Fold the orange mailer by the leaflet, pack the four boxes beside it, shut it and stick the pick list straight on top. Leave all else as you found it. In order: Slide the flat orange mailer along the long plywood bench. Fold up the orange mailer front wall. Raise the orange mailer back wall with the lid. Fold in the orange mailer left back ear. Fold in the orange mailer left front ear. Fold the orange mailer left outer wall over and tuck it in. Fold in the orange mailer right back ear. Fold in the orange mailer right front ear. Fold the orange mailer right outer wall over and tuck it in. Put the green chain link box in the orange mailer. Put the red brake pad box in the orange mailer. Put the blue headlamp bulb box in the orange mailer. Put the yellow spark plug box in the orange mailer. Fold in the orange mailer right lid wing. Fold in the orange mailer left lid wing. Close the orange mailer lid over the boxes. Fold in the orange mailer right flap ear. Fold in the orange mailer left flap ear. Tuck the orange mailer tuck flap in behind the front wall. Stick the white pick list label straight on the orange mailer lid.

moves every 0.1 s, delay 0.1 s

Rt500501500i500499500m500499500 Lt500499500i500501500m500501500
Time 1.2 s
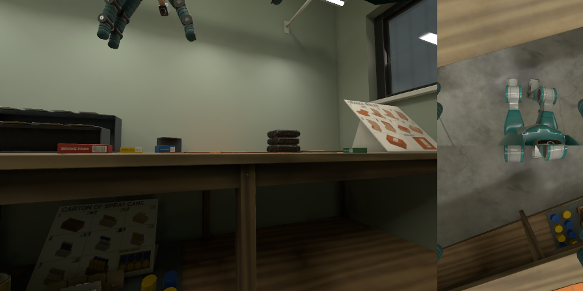C498 R534448295499600500400499507126t500425646i512574647m488574647e598427286 L465448316500600500600500494126t500575645i512426647m488426647e402426298 E503498

R500499500t500509500i500491500m500491500 L500499500t500491500i500509500m500509500
R500498500t500512500i500488500m500488500 L500498500t500488500i500512500m500512500
R500498500t500511499i500489499m500489499 L500498500t500489500i500511500m500511500
Rt500508499i500490499m500490499 Lt500492500i500511500m500511500e500497497
R500499500t500506500i500489500m500489500 L500499500t500494500i500511500m500511500
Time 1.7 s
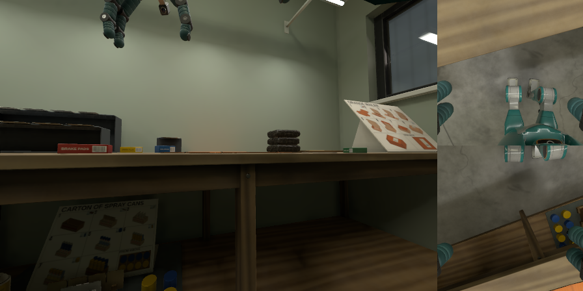C498 R534448295499600500400499507105t500438645i512560647m488560647e598426286 L465448316500600499600500494106t500562646i512439647m488439647e402425298 E503498

Rt500506500i500488500m500488500 Lt500494500i500511500m500511500
Rt500506500i500495500m500495500 Lt500494500i500504500m500504500
Rt500507500i500495500m500495500 Lt500493500i500504500m500504500
Rt500504500i500499500m500499500 Lt500492500i500504500m500504500
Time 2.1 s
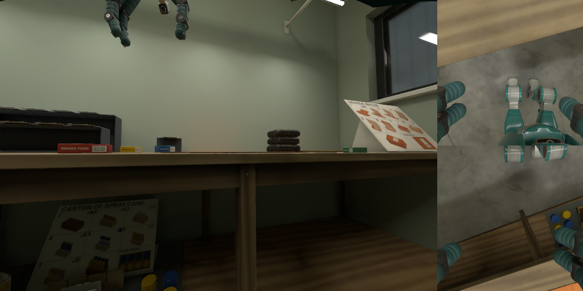C498 R534447295499600500400499507087t500445646i512549647m488549647e598426286 L465447316500600500600500494089t500556646i512449647m488449647e402425298 E503498

R500499500t500504501i500492500m500492500e501496497 L500499500t500499500i500505500m500505500
R500495499t500502500i500499500m500499500e501492496 L500495499t500503500i500500499m500500499e500494499
R500489499t500503500i500497500m500497500e500488496 L500489499t500498500i500501500m500501500e500489498
R500485499i500502500m500502500e500485496 L500484499t500490500i500507500m500507500e500485497
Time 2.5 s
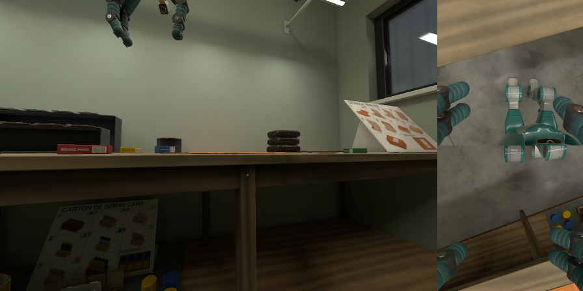C498 R534447295499600500400499507078t500450646i512545647m488545647e598425285 L465447316500600499600500494082t500552646i512453647m488453647e402424297 E503498

R500481499e499481496 L500481499t500498499i500501500m500501500e501481496
R500477500501500500500e498479496 L500477500501500500500t500500499i500499500m500499500e502479496
R500474500e497477496 L500474500e503478496
R500476500e498478496 L500476500i500498500m500498500e502478496
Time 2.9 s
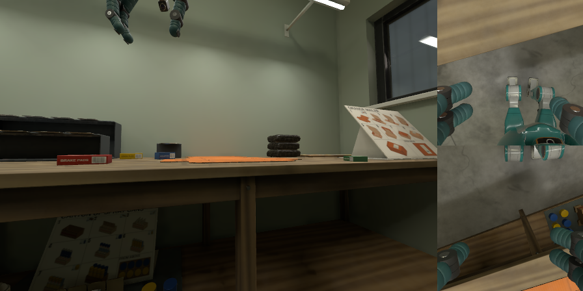C498 R534446295499600500400499507077t500452646i512546647m488546647e597424283 L465445315500600500600500494076t500548645i512455647m488455647e403423295 E503498

R500479500e499478496 L500478500e501478496
R500478500e499478496 L500478500e502478496
R500479500e499478496 L500480500e501479496
R500480500e499479496 L500480500e501479496
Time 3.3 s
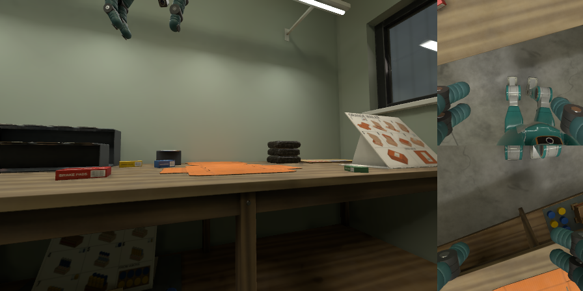C498 R534444294499600501400499507077t500452646i512546647m488546647e596423280 L465444315500600500600500494077t500548645i512454647m488454647e404422293 E503498

R500479500e499479496 L500478500e502479496
R500479500e499479496 L500479500e501480497
R500479499e499479496 L500479499e501479497
R500480499e499479496 L500479499e501479496
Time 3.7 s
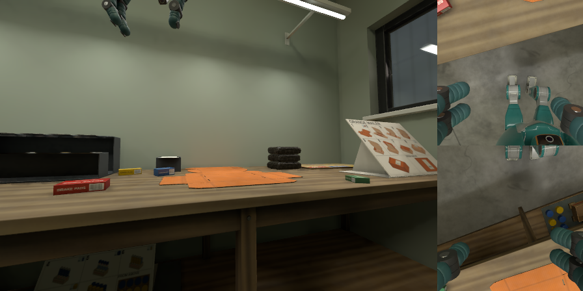C498 R534444293499600501400499507077t500452646i512546647m488546647e596422278 L465444314500600500600500494077t500548645i512454647m488454647e404422291 E503498

R500480500e499480497 L500480500e501480496
R500479500e499479496 L500480500501500500500e501480497
R500479499501500500500e499479496 L500479500e501479496
R500479499e499479496 L500479499e501479496
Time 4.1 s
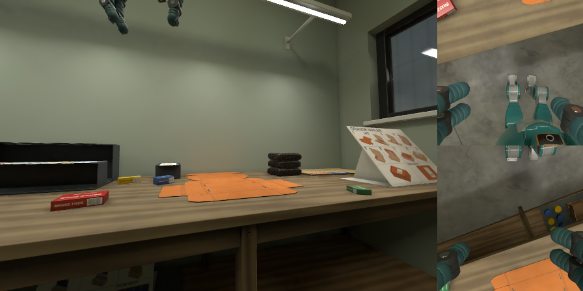C498 R534444292499600501400499507077t500452646i512546647m488546647e596422275 L465444312500600501600500494077t500548645i512454647m488454647e405422288 E503498

R500479499e499479496 L500479499e501479496
R500479500e499479496 L500479499e501479496
R500479500e499478495 L500479499e501479496
R499478499e498477494 L500478500e502478495
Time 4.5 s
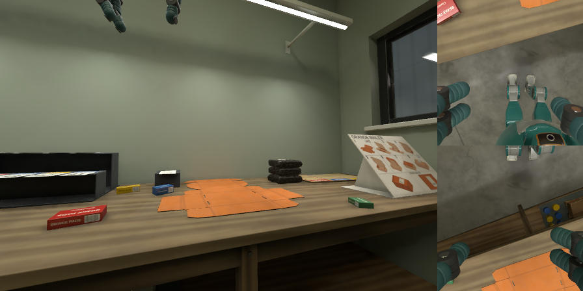C498 R534445290499600501400499507077t500452646i512546647m488546647e595423271 L465445311500600501600500494077t500548645i512454647m488454647e405423285 E503498

R499480499e498479494 L500480500e502478494
R500481500e499480494 L500481500e502480494
R500482501e499480492 L500482501e502479492
R500485502e499480490 L500485502e502479490
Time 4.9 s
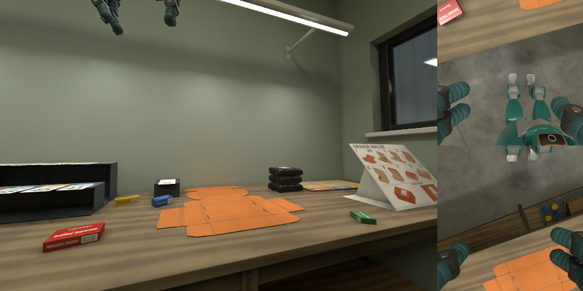C498 R533448288499600501400499507077t500452646i512546647m488546647e594426267 L465448309500600501600500494077t500548645i512454647m488454647e406425280 E503498

R500490502499500500500e499485491 L500491502e502484492
R500495503e499492495 L500496503499500500500e503493496
R500502504499500500500e499500501 L499503504e501501501
R500501503499500500500 L500502503499500500500
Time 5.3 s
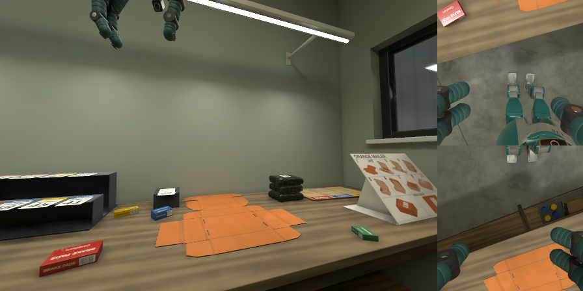C498 R533454289499600500400499507077t500452646i512546647m488546647e594432264 L465454310500600500600500494077t500548645i512454647m488454647e407431278 E503498

L500498500
R500497498
hold
E500512
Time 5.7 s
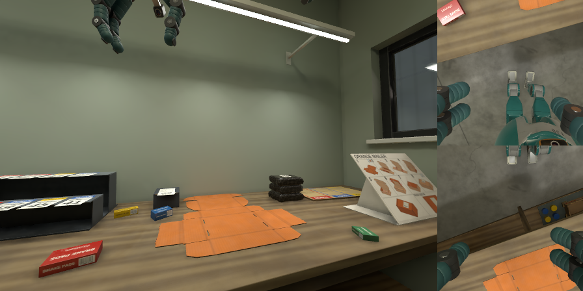C498 R533454289499600499400500507077t500452646i512546647m488546647e593432264 L465454310500600499600500494077t500548645i512454647m488454647e407431278 E503498

hold
hold
hold
hold
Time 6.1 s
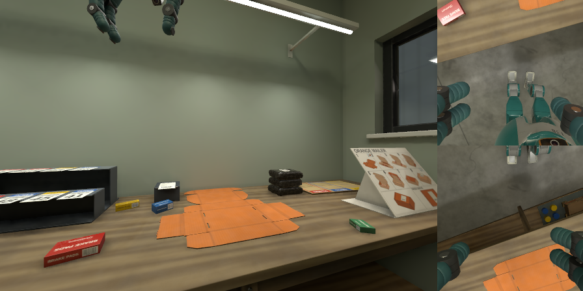C501 R533454289499600499400500507077t500452646i512546647m488546647e594431264 L465453310500600499600500494077t500548645i512454647m488454647e407430278 E503500

hold
E499502
E496519
E489546
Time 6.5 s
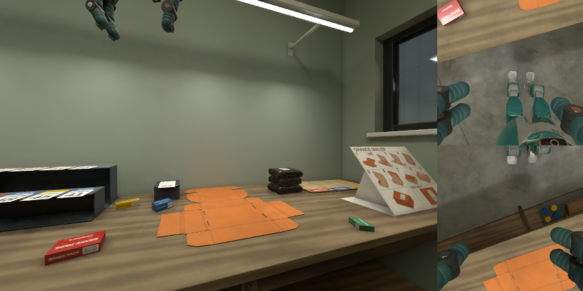C502 R533453289499600499400499506077t500452646i512546647m488546647e593431264 L464453309500600499600500494077t500548645i512454647m488454647e407430277 E503501

E483573
E480582
E484568
hold
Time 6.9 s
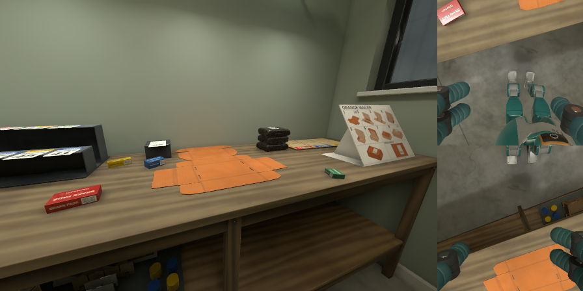C520 R529447290499600499400499499077t500452646i512546647m488546647e591425270 L459447306500600499600500501077t500548645i512454647m488454647e404424269 E498519

hold
hold
hold
hold
hold
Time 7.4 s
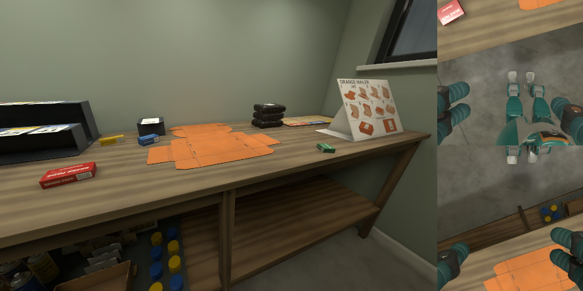C523 R528446291499600499400499498077t500452646i512546647m488546647e590423271 L458445305500600499600500503077t500548645i512454647m488454647e403422268 E498523

hold
L500500500
L501501500
L503502501500499498500
L506504501500497497500
L508506502500496495500
L510507503499496494500
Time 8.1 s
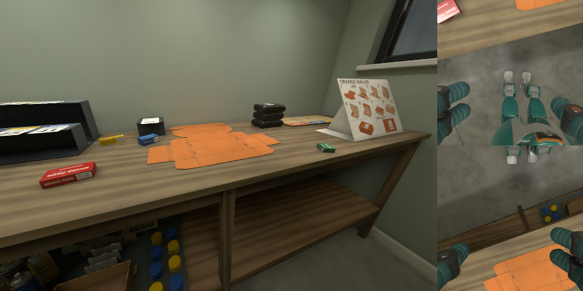C523 R528446291499600499400499498077t500452646i512546647m488546647e590423271 L460447306505600499600496506077t500548645i512454647m488454647e403423269 E498523

L512508503498495492500
L515509504498494490500
L517511504498493489500
L519511504497491488500
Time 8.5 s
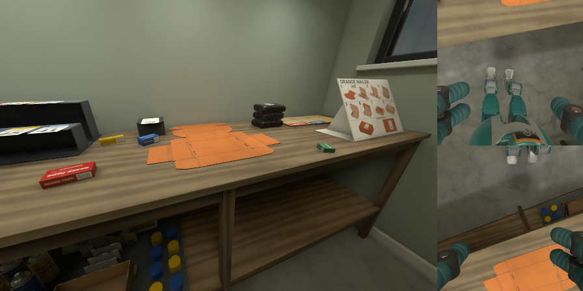C523 R528446291499600499400499498077t500452646i512546647m488546647e590423271 L467451307518598497597482516077t500548645i512453647m488453647e401427270 E498523

L521510504496489487500
L523509503495488485500
L525509503493488484500
L525508504491486483500
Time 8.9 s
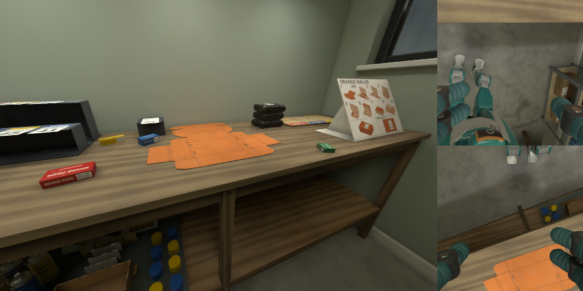C523 R528445291499600499400499498077t500452646i512546647m488546647e590423271 L477455309539592494587465534077t500548645i512453647m488453647e399432272 E498523

L526506505490484481500
L526503505488483480500
L526501505486483480500
L524499507484481479500
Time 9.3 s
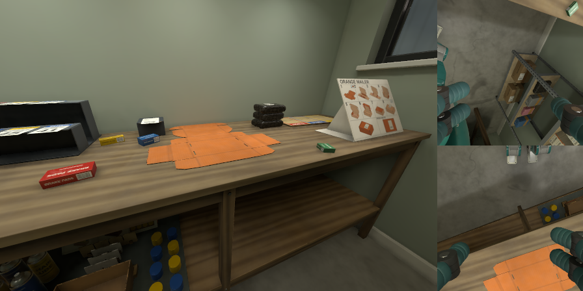C523 R528445291499600499400499498077t500452646i512546647m488546647e590423271 L490457311565575492563452562077t500548645i512453647m488453647e395439274 E498523

L522497509482480478500
L520494511479479477500
L517492513476479476500
L513490515475480475500
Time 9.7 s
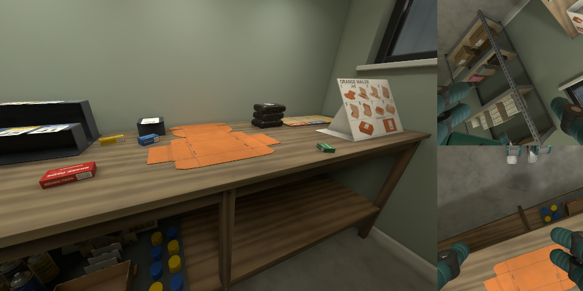C523 R528445291499600499400499498077t500452646i512546647m488546647e590423271 L499454315588547496524463590077t500548645i512453647m488453647e391448274 E498523

L510489516475482474500
L508488515476485472500
L504488515479486470500e490533500
L498491519479485470500e491535498
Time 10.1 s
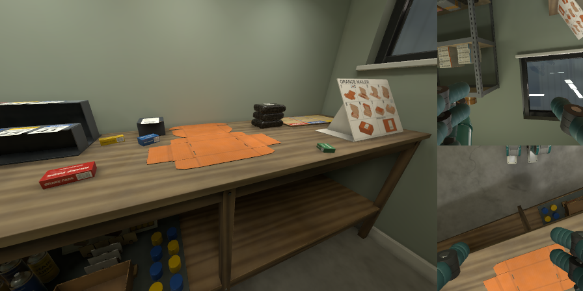C523 R528445291499600499400499498077t500452646i512546647m488546647e590423272 L503447322599509509492496600077t500548645i512453647m488453647e387459274 E498523

L490498526477483471500e491538497
L482507530476481474500e492539495
L479524533473480479500e493542494
L483535530473480484500e498539495
